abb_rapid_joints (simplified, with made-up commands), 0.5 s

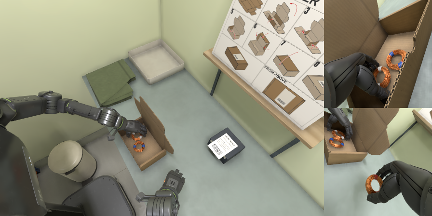R joints 50 70 -69 122 53 -46 27, 462 -222 922, 3 1 -100, 85 52 3, 51, tips 12 8 105, 18 71 105, 3 71 105, -11 66 102, -23 66 92. L joints 27 35 -56 108 24 -59 29, 471 77 816, 2 -1 -100, -86 51 -2, 69, tips 13 2 105, 18 -79 106, 3 -79 105, -11 -80 102, -23 -81 90. Torso joints 762. Base. Camera 376 -316 1650, 30 46 -84, 82 -57 -2
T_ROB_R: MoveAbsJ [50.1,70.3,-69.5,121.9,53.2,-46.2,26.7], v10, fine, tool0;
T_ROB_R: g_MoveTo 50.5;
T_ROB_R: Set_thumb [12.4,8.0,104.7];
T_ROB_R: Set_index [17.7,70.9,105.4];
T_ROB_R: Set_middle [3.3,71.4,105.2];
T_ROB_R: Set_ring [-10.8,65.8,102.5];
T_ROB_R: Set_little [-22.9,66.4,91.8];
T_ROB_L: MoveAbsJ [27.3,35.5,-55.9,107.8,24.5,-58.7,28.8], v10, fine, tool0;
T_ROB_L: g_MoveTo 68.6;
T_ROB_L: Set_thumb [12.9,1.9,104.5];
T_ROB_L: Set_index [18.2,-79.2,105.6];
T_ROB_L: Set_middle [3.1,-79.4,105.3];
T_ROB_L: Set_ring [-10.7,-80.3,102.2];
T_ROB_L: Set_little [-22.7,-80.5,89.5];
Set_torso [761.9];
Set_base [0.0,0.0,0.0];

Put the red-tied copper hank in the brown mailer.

T_ROB_R: MoveAbsJ [49.6,60.5,-69.5,122.8,44.2,-54.1,35.8], v100, fine, tool0;
T_ROB_R: g_MoveTo 35.5;
T_ROB_R: Set_thumb [13.6,25.5,102.7];
T_ROB_R: Set_index [17.0,60.2,104.6];
T_ROB_R: Set_middle [3.2,65.2,104.2];
T_ROB_R: Set_ring [-10.8,65.2,102.4];
T_ROB_R: Set_little [-23.1,67.1,92.0];
T_ROB_L: MoveAbsJ [32.7,40.9,-51.5,119.9,35.1,-68.6,26.9], v200, fine, tool0;
T_ROB_L: g_MoveTo 76.4;
T_ROB_L: Set_thumb [12.9,7.0,104.1];
T_ROB_L: Set_index [17.3,-84.4,105.6];
T_ROB_L: Set_middle [3.1,-86.0,105.3];
T_ROB_L: Set_ring [-10.7,-86.5,102.2];
T_ROB_L: Set_little [-23.7,-85.7,87.5];
Set_base [0.1,0.0,0.0];
